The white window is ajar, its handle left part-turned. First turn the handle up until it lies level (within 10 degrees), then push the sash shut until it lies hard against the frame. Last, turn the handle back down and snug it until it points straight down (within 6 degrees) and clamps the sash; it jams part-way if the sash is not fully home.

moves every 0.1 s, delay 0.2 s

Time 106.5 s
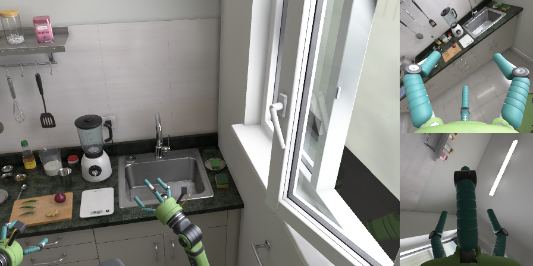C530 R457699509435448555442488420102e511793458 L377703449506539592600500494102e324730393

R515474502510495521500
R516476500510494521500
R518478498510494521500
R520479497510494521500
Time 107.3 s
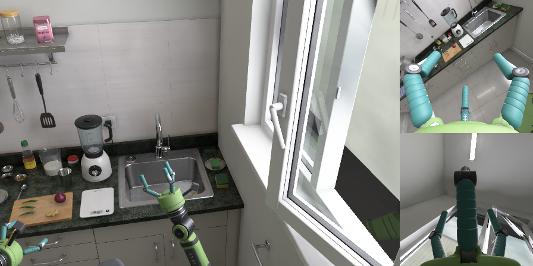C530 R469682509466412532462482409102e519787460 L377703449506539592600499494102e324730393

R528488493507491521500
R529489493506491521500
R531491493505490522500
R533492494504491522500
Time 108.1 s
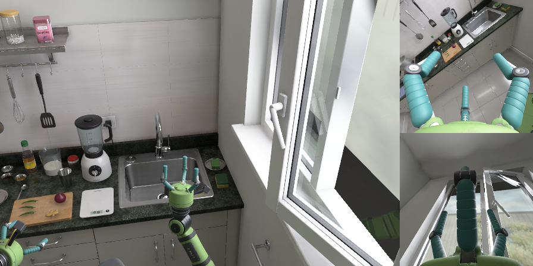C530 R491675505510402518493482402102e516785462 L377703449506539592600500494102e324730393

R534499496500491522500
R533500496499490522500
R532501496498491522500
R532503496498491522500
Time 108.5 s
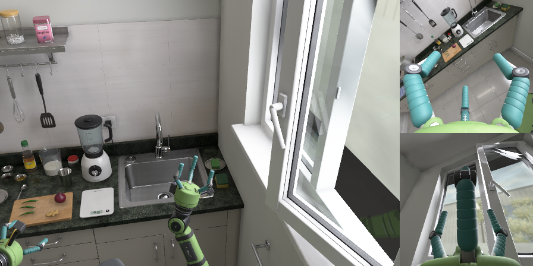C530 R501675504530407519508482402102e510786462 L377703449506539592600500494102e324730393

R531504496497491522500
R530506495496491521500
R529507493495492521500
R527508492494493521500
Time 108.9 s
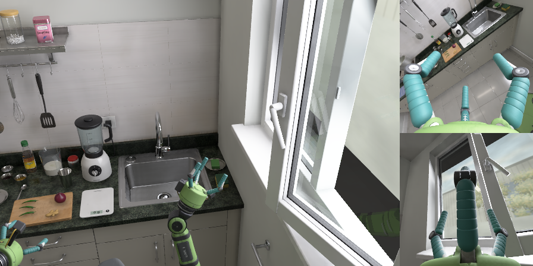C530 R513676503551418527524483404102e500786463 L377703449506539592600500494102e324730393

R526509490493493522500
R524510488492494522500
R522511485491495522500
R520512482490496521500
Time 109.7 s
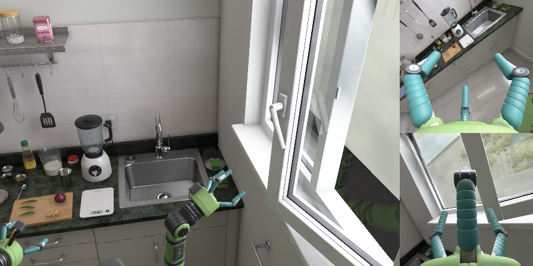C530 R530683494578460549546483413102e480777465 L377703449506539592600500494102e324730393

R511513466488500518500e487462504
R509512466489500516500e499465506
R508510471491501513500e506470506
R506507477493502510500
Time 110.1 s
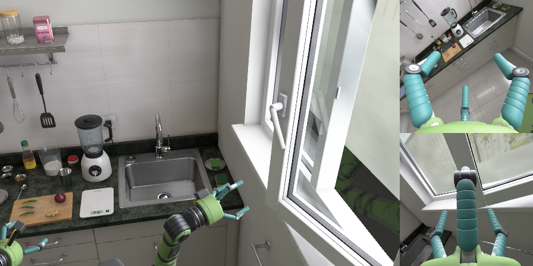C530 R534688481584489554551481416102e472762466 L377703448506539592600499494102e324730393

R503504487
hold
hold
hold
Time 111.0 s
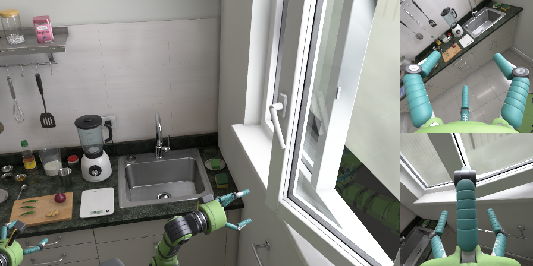C530 R536690475585500553552480417102e473755467 L377703449506539592600500494102e324730393

R500479500e500478500 L500479500e500479500
R500474500e500473500 L500473500e501474501
R500470499e500469500 L500470500e502472503
R500472500e500471500 L500471500e501473502
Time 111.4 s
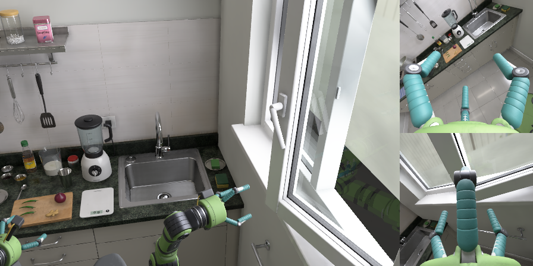C530 R536685475585500553552480417102e473751467 L377697449506539592600500494102e324725393

R500474500e500472500 L500474500e500474501
R500474500e500473500 L500474500e500474500
R500475500e500474500 L500475500e500475499
R500476500e500475500 L500476500e500476500
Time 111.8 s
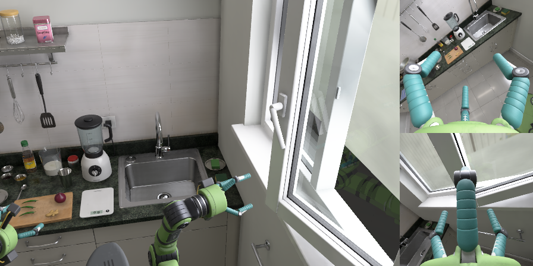C530 R536675475585500553552480417102e473741467 L377687449506539592600500494102e325716394

R500476500e500475500 L500476500e500476500
R500476500e500475500 L500476500e500476500
R500476500e500476500 L500476500e500476500
R500476500e500475500 L500476500e500476500
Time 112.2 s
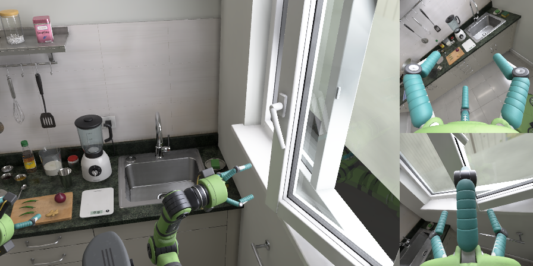C530 R536665475585500553552480417102e473730467 L377677449506539592600500494102e325705394

R500476500e500476500 L500476500e500476500
R500477500e500477500 L500477500e499477499
R500476500e500475500 L500476500e500475500
R500474500e500473500 L500474500e500474500
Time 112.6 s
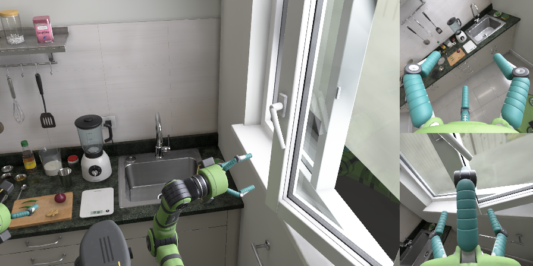C530 R536657475585500553552480417102e473723467 L377670449506539592600500494102e325698394

R500474500e500474500 L500474500e500474500
R500475500e500474500 L500474500e500474500
R500475500e500474500 L500474500e500474500
R500474500e500474500 L500474500e500474500
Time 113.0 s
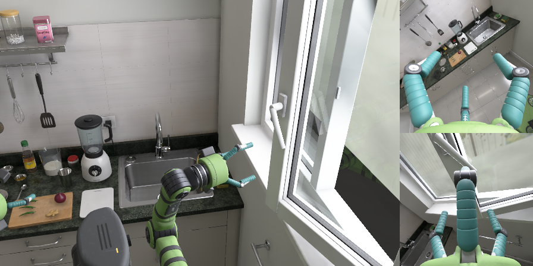C530 R536647475585500553552480417102e473712467 L377660449506539592600500494102e325687394

R500477500e500476500 L500477500e499476498
R500482500e500481500 L500482500e498480496
R500489500e500488500 L500489500e498487496
Le499493498
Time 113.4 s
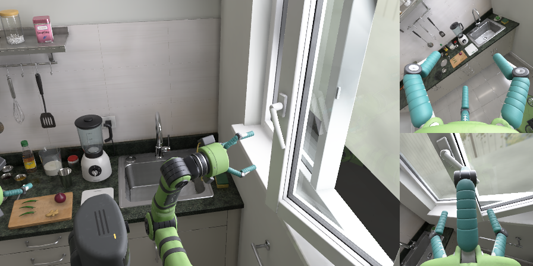C530 R536640475585500553552480417102e473706467 L377652449506539592600500494102e325680394

L500499500
hold
hold
hold
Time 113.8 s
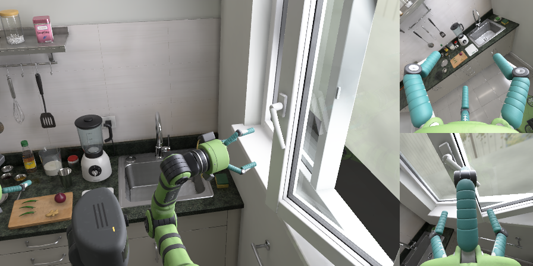C530 R536638475585500553552480417102e473703467 L377651449506539592600499494102e324677393

hold
R515499503494500497464
R531498508488500493500
R548498513483500491500
R554499517482501490500
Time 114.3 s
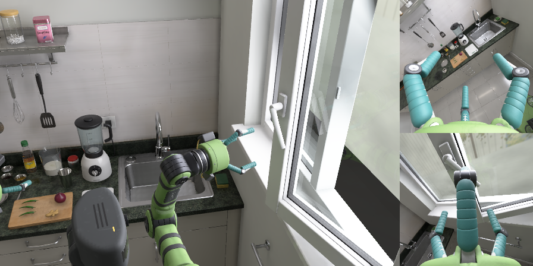C530 R537638475585500553552479417101e473703467 L377651449506539592600499494102e324677393

R551499519484501491500
R542500519487500492500
R530499515
R519499511497500497460
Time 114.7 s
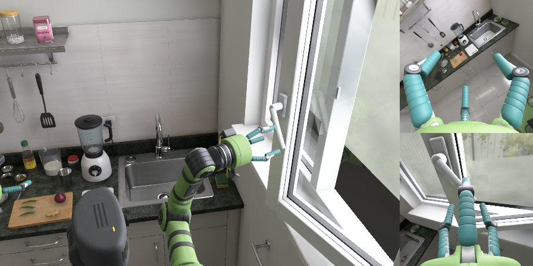C530 R554637481585501552547457423066e485701470 L378651449506539592600500493102e324677393

R510499507500500499460
R504500504500500500460
R501500501500500500460
R500500500500500500470
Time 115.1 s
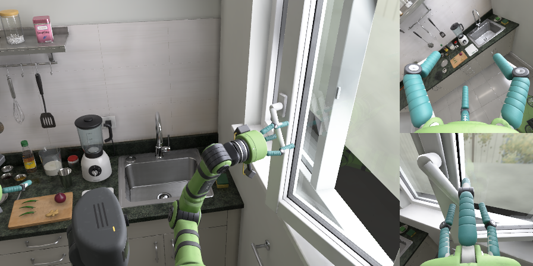C530 R562637486585500552545449426054e491701471 L377651449506539592600499494102e324677393

hold
hold
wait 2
R502497497495500497500
R504495494490500494500
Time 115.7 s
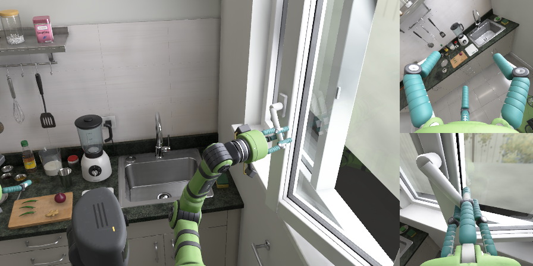C530 R563637486585500552545450426025e491701471 L377651449506539592600500494102e324677393

R506491490483500490500
R508487486479500487500
R510483483477501485500
R511480480477501484500
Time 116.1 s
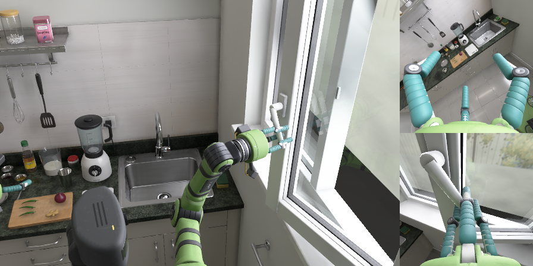C530 R563636486584502553543437435030e494699472 L377651450506540592600499494102e324677393

R511477478477501484500
R509474477478501483500
R507473478478501483500
R505471480479501483500
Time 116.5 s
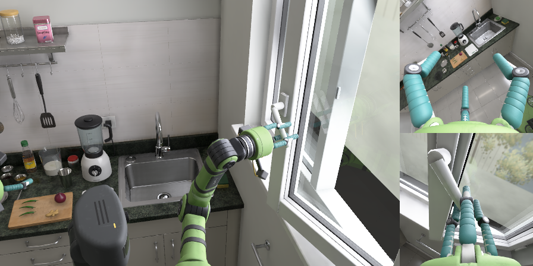C530 R566633484584503554532417454032e499695472 L378651451506540592600500494102e324677393

R504470482479501483500
R503469484480501483500
R501463485480501483500
R499463487480500483500
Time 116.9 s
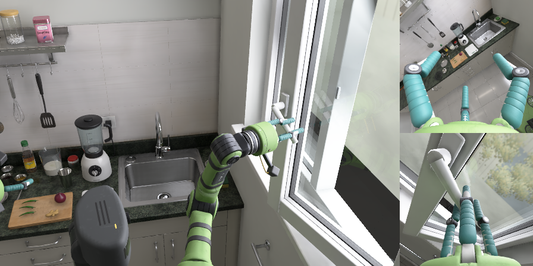C530 R568628481585504553518404478032e505690471 L378651450506540592600500494102e324677393

R497462489481500483500
R494471491482499484500
R492475494482500486500
R492471495484500487500
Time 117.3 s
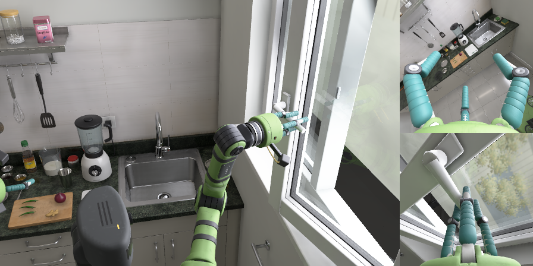C530 R570620480585503552502400503029e510684469 L379650450506540592600500494102e324677393

R497476498489501491500
R503480501497503494500
R493497495501500500500
hold
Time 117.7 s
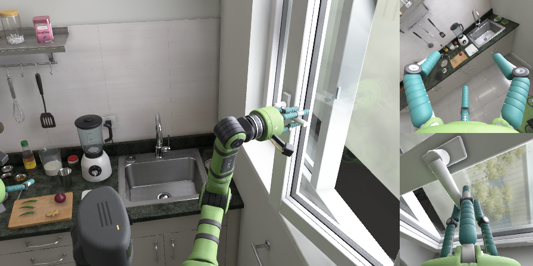C530 R570618481586505551494402519033e512681468 L379650450506540592600500494102e324677393

hold
hold
hold
R499491500
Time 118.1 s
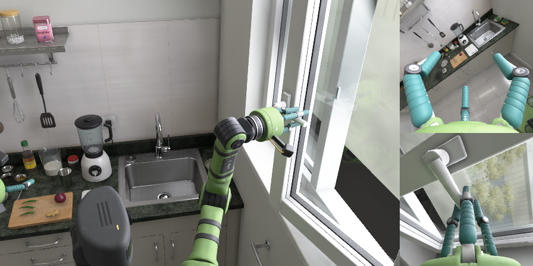C530 R569618480585505552496401517030e512682469 L378650449506539592600500494102e324677393

hold
R504490502503501499500
R507490503509502499500
R515489507513506499500
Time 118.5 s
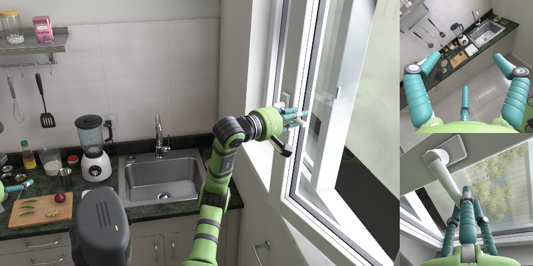C530 R570618480586506551497401517030e512681468 L379650450506540592600500493102e324677393

R525489513512510499500
R536488519509514498500
R543488521505516498500
R544488520503516497500
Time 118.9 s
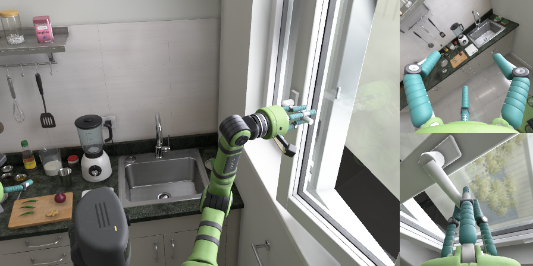C530 R577618484590502544500400505027e514685469 L378650449506539592600500494102e324677393

R538488515501514497500
R528488510501511497500
R518488507500508497500
R510488504500505497500
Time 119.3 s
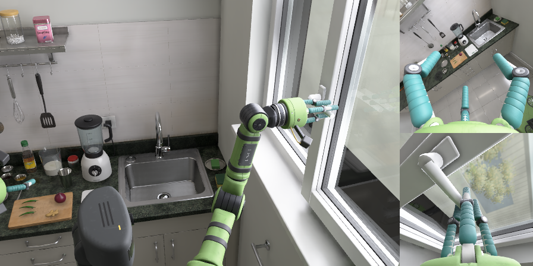C530 R597618493597501525501400502026e523684466 L380650449506539592600500494102e324677393

R505488502500503497500
R506489502
R508489503
R510489503
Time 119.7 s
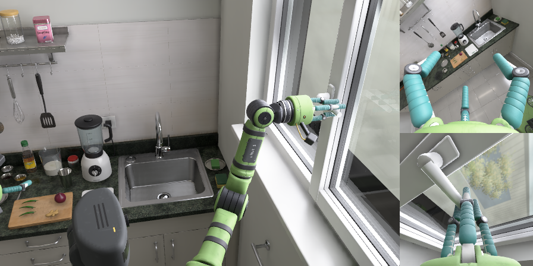C530 R600618493598502520501400503026e525683465 L377650448506539592600499494102e324677393

R502497501500500500500
R501497501
hold
hold
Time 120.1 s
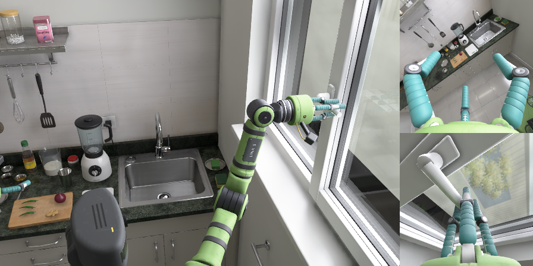C530 R600618493598502520502400503026e525682465 L377650448506539592600499494102e324677393

hold
R506500502506501499500
R512504502513501499500
R514510504520501500500
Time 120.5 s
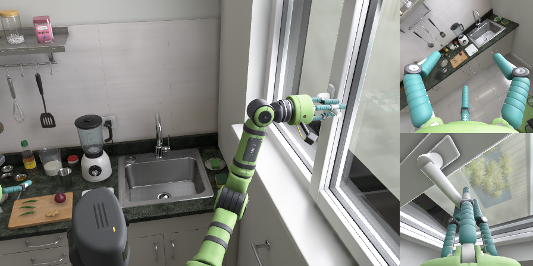C530 R600618493598503520502400503026e525682465 L378651448506539592600500494102e324677393

R516516505524501503500
R516523506527500506500
R516529506527500508500
R516531509528500509500
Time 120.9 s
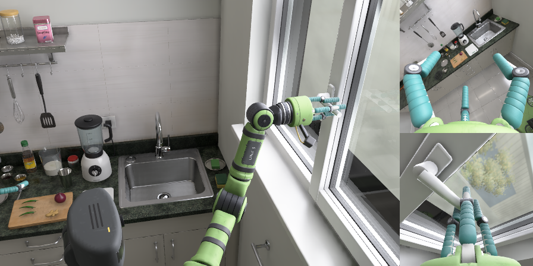C530 R600618494598496520500401484029e526685465 L375651448506539592600499494102e324677393

R516532511528500509500
R515531514528499509500
R515531516528499509500
R514530519528498509500
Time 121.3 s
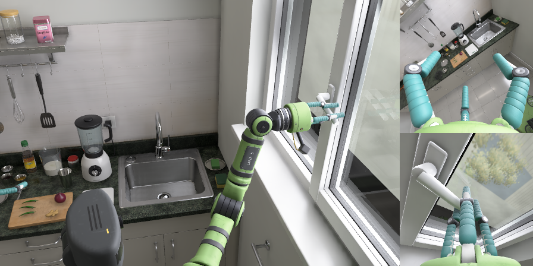C530 R600624494598496519504410458029e525690467 L375651447506539592600499494102e324677393

R514530521529498509500
R512529523529498509500
R511529526529498508500
R510527528528497508500
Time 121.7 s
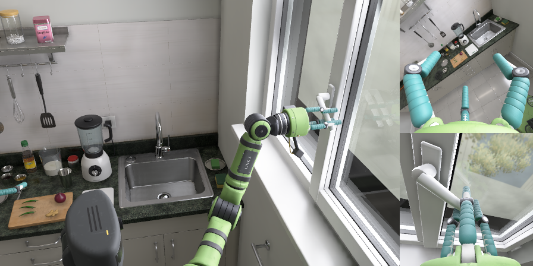C530 R599629496598497518509425434030e523694468 L375651446506539592600499494102e324677393

R509526530528497507500
R508524532528497507500
R507523534528497507500
R505521536528497507500
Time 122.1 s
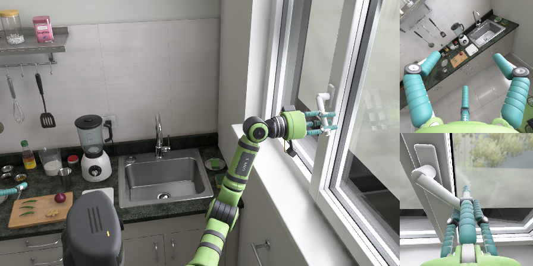C530 R599633499599498517513447416031e520697469 L376650446506539592600499494102e324677393

R504519538528497506500
R504517539528497506500
R504514541527497505500
R503511542527497505500
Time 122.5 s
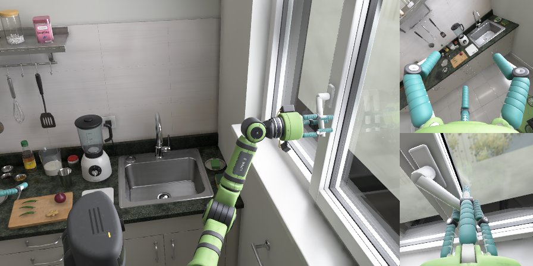C530 R598637504599499517516478404032e517698469 L376650445506538592600499494102e324677393

R503509542526497504500
R503507539524497503500
R503506535519498502500
R503505529513498501500
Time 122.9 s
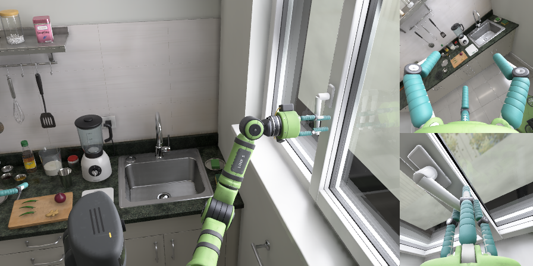C530 R597639510598500518518506402031e516696470 L377650446506539592600499494102e324677393

R504504524507499501500
hold
hold
hold
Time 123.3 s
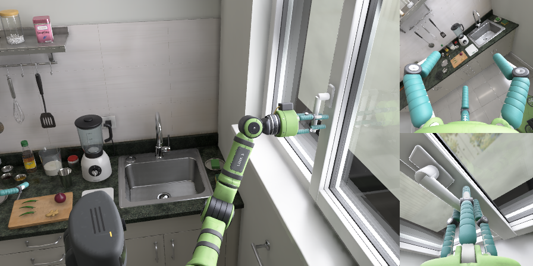C530 R597639512598500519518515403029e516695470 L377650446506539592600499494102e324677393

R502504516496499499500
R501509511490499497522
R499509507488499497500
R498512503489500499540
R493507497493501500540
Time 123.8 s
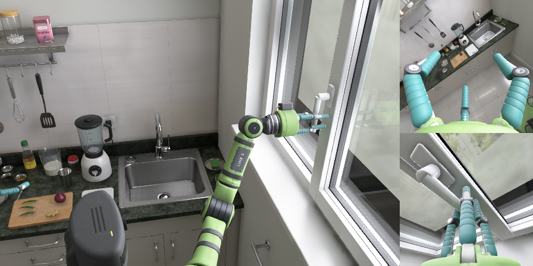C530 R597638513598498520520508402042e516697470 L377650447506539592600500494102e324677393

R487503492497501500537
R475500489499501500500
R464500489
R454501492
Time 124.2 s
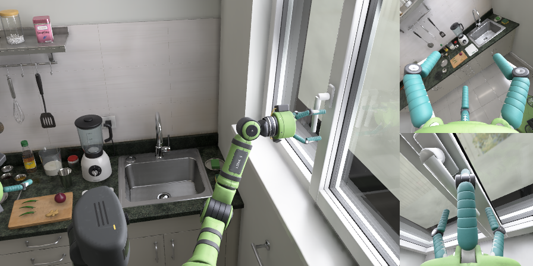C530 R595641514598499520520499402101e515699470 L377651449506540592600500494102e324677393

R450502494
R452502494
R457501492
R467500491
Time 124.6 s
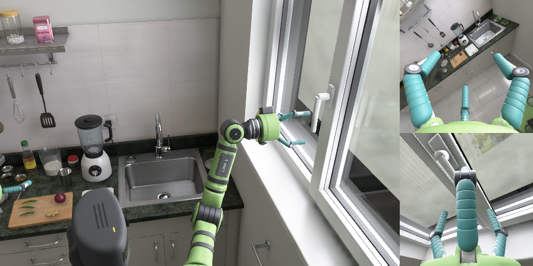C530 R580641510598499520520499402102e506703471 L377651449506539592600500494102e324677393

R476500493
R487500496
hold
hold
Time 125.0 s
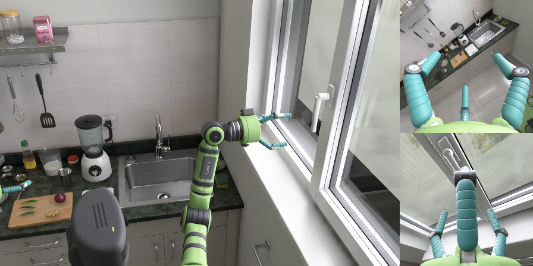C530 R567641507598499520520499402102e498706471 L377650448506539592600500494102e324677393

hold
hold
hold
hold
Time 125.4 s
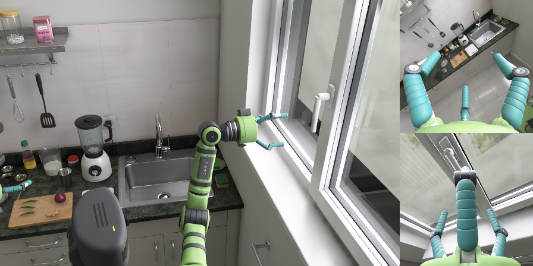C530 R566641507598499520519499402102e498706471 L377651449506539592600500494102e324677393

hold
hold
hold
hold
hold
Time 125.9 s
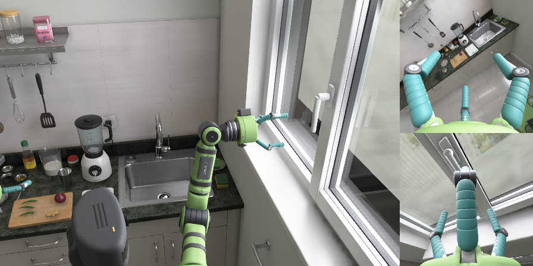C530 R566641507598499519519499402102e498706471 L377651449506539592600500494102e324677393

R500500500
hold
hold
hold
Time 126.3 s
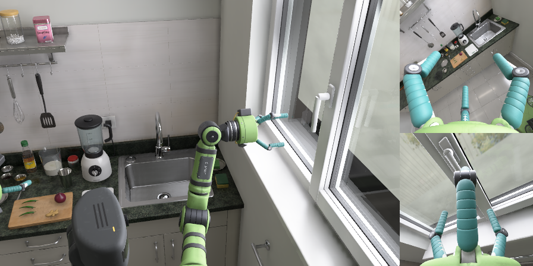C530 R566641507598499519519499402102e498706471 L377651449506539592600500494102e324677393

hold
hold
hold
hold
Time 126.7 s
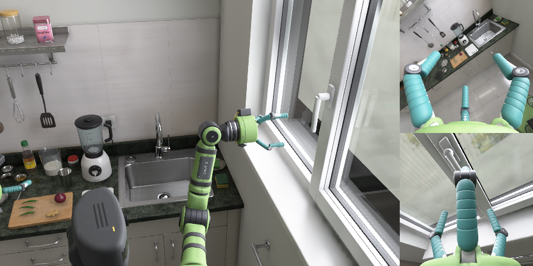C530 R566641507598499519519499402102e498706471 L377651449506539592600500494102e324677393

done
